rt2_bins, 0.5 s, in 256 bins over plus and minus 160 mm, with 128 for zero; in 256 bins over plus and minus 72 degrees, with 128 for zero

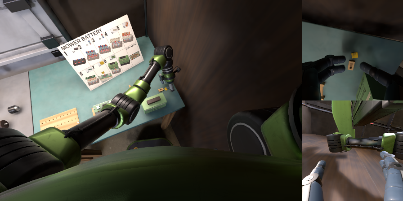R 0 -228 1157, -13 -2 99, -99 3 -13, 126, tips 0 -75 146, 12 74 147, -12 74 147. L 484 -151 903, 0 0 -100, -93 -36 0, 29, tips 0 24 129, 12 -23 130, -12 -23 130. Base. Head -7 68. Camera 87 -8 1677, 37 -4 -93, -12 -99 0

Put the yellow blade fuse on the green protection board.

0 128 128 128 128 128 128 0 128 128 128 128 128 128 128 128 128 127 121 111 128 128 127 194 128 128 128 128 128 128 128 128 128 128 128 128 128 128
